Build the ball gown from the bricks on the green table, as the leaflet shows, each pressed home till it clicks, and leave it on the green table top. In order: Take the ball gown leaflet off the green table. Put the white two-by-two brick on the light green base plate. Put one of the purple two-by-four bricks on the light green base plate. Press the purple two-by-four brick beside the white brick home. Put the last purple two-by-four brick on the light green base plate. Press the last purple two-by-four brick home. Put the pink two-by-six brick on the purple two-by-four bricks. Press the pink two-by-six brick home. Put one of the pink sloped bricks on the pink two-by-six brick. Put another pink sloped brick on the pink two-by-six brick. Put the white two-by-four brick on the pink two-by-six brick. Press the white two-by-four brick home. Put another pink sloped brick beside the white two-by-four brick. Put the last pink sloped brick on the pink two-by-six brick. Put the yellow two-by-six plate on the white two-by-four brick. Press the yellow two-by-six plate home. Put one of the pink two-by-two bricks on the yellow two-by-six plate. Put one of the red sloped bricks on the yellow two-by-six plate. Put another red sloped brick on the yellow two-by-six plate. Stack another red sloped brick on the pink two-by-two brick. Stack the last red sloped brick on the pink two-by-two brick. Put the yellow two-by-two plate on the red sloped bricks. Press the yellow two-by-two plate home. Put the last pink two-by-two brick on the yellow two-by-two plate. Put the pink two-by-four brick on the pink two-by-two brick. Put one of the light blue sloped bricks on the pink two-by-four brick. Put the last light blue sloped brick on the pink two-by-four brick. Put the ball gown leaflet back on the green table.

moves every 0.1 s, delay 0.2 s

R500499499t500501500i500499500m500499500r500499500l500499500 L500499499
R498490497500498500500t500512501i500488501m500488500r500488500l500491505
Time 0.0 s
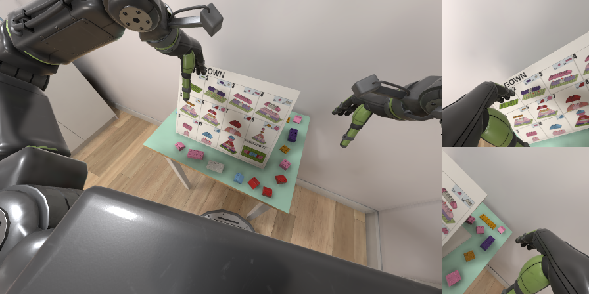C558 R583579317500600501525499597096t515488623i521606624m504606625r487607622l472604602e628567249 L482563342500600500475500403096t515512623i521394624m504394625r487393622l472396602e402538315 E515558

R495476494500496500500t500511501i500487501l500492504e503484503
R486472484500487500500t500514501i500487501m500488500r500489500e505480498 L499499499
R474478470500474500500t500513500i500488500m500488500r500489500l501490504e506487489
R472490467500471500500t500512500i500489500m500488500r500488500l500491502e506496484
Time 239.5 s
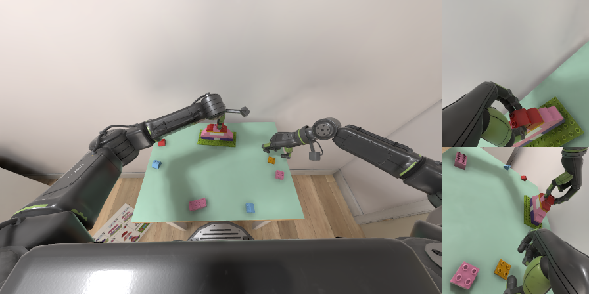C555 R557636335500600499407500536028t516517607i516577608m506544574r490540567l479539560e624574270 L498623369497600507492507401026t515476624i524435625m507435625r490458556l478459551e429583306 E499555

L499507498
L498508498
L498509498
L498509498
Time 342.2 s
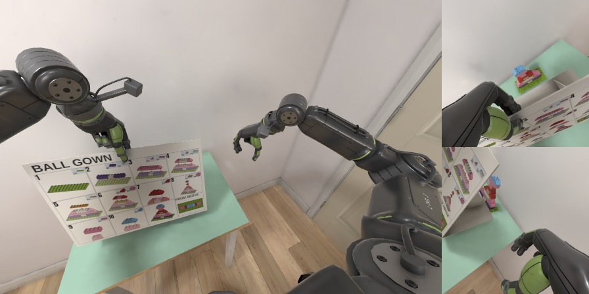C538 R523588353500600500425500566054t515513624i524581625m506581625r490541566l479539560e607566309 L433569327510597479539477411000t514461624i523449626m505447625r490457556l478459551e389541262 E477538

hold
hold
E511507
E536523
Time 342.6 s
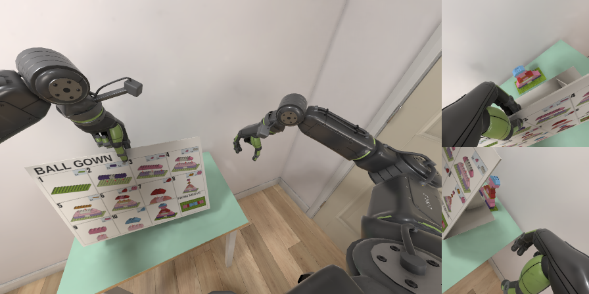C538 R523588353500600500425500566054t515513624i524581625m506581625r490541566l479539560e607566309 L433569327510597479539477411000t514461624i523449626m505447625r490457556l478459551e389541261 E477538

E566543
L500498499 E587557
E587557
E565542
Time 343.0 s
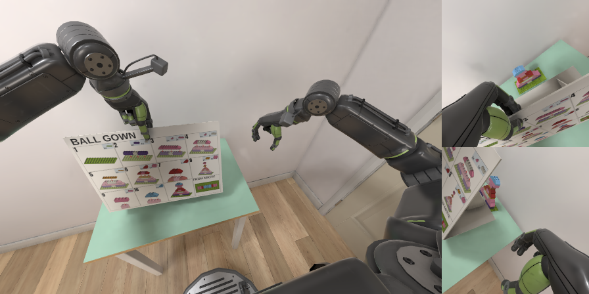C547 R550585346500600500442500582054t515513624i524581625m506581625r490541566l479539560e622563284 L457566341504597477518477405000t514461624i523449626m505447625r490457556l478459551e399538288 E490547

hold
hold
hold
hold
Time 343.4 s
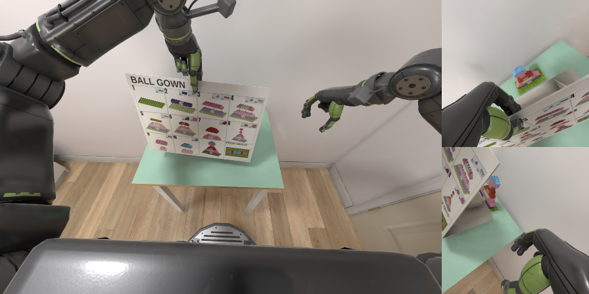C555 R575583335500600500461500592054t515513624i524581625m506581625r490541566l479539560e631561258 L483563350499597477497477403000t514461624i523449626m505447625r490457556l478459551e414535310 E503555

hold
hold
L499499499
L501505499
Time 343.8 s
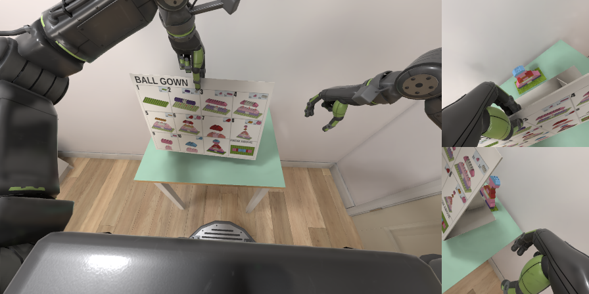C555 R575583334500600500462500592054t515513624i524581625m506581625r490541566l479539560e631561258 L483563350499597477496477403000t514461624i523449626m505447625r490457556l478459551e415535311 E503555

L502512499
L502521499
L500527499
L499525499
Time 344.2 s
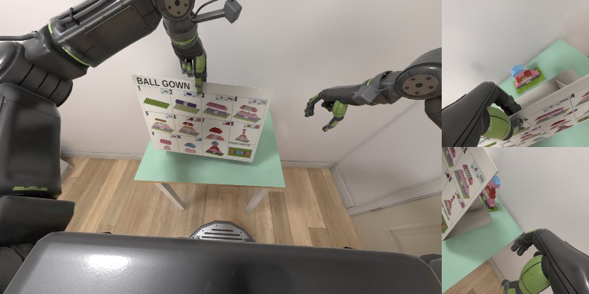C555 R575583334500600500462500592054t515513624i524581625m506581625r490541566l479539560e631561258 L484571350499597476496476403000t514461624i523449626m505447625r490457556l478459551e415538311 E503555

L498519499
L498509499
L499502498
hold
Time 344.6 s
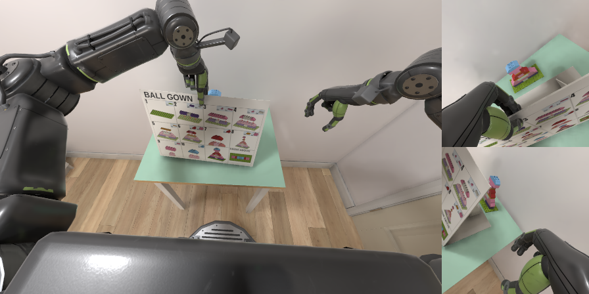C555 R575583334500600500462500592054t515513624i524581625m506581625r490541566l479539560e631561258 L484578350499597476496476403000t514461624i523449626m505447625r490457556l478459551e413543311 E503555

hold
hold
hold
L499497500
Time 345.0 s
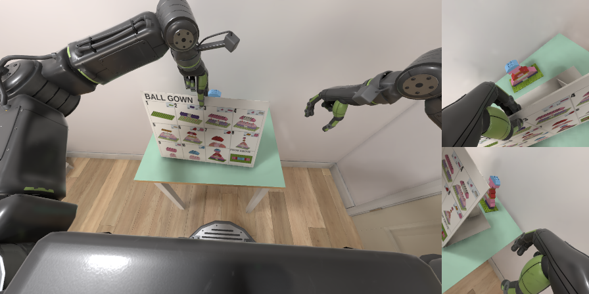C555 R575583334500600500462500592054t515513624i524581625m506581625r490541566l479539560e631561258 L484578350499597477496477403000t514461624i523449626m505447625r490457556l478459551e413543311 E503555

hold
hold
hold
L499499499
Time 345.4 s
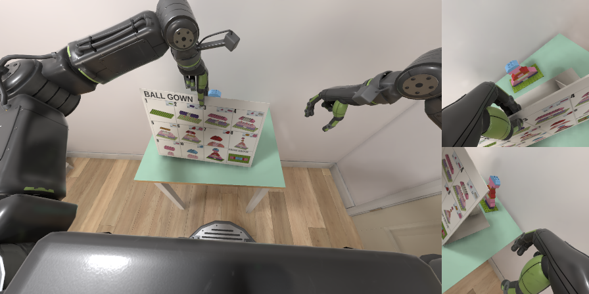C555 R575583334500600500462500592054t515513624i524581625m506581625r490541566l479539560e631561258 L484578350499597477496477403000t514461624i523449626m505447625r490457556l478459551e414543311 E503555

L499502499
L498504499
L498504499
L499504499
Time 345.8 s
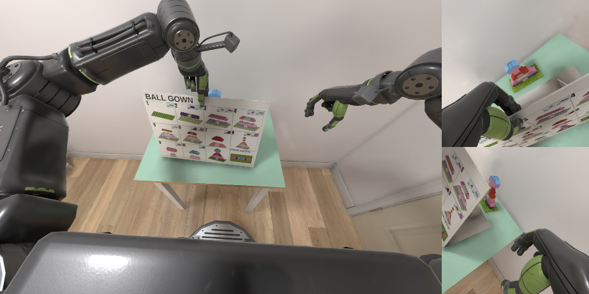C555 R575583334500600500462500592054t515513624i524581625m506581625r490541566l479539560e631561258 L484579350499597477496477403000t514461624i523449626m505447625r490457556l478459551e413544311 E503555

L499504499
L499498499
hold
hold
